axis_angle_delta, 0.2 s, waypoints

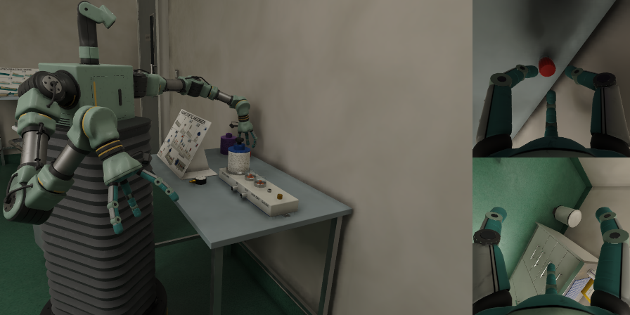R 504 -349 190, 53 0 -85, 70 -56 44, 142, tips 0 -82 147, 71 41 147, -71 41 147. L 382 763 84, 15 18 -97, -34 93 12, 50, tips 0 33 146, 28 -16 146, -28 -16 146. Base. Camera 951 -920 547, -34 89 -29, 93 37 5

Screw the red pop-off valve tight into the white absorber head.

right position: 0.0 -0.1 -0.1; rotation: 0.98 0.19 0.10 0.1; thumb: 0.0 0.0 0.0; index: 0.0 0.0 0.0; middle: 0.0 0.0 0.0
left position: -0.1 0.1 -0.3; rotation: -0.13 -0.37 0.92 0.7; gripper: 5.0; index: 0.1 0.0 0.0; middle: 0.0 0.0 0.0
base: 0.0 0.0 0.0
